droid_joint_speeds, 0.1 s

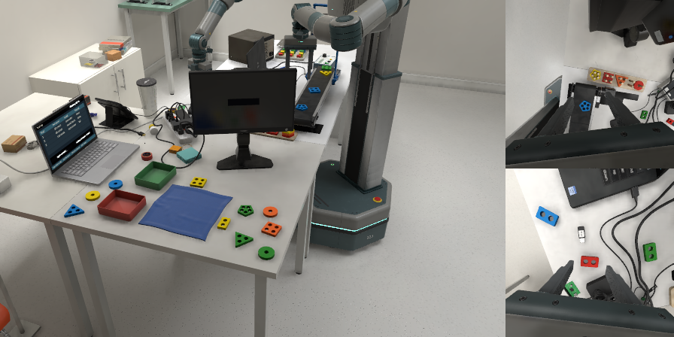R joints 78 42 -117 70 -86 54 8, 655 -403 63, 0 0 -100, -35 94 0, 78. L joints 81 30 -94 134 -102 89 -14, 408 92 277, 0 0 -100, 88 -47 0, 78. Torso joints 835. Base. Camera 1422 1578 970, -40 -74 -54, -88 47 0

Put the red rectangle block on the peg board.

[0.00, 0.00, 0.00, 0.00, 0.00, 0.00, 0.00, 0.39, 0.00, 0.00, 0.00, 0.00, 0.00, 0.00, 0.00, 0.39, 0.000, 0.000, 0.000, 0.00]
